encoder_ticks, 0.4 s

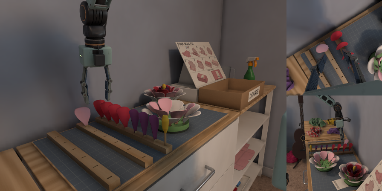R joints -17 50 -21 80 18 43 8, 668 19 943, 19 -6 -98, -27 -96 1, 66. Torso joints 415. Base. Camera 75 369 1108, 69 -68 -25, -71 -70 -3
1858,2613,1808,2961,2248,2532,2134,66,415,0,0,2048

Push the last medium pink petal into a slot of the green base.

1888,2669,1875,2848,2228,2547,2009,66,415,0,0,2048
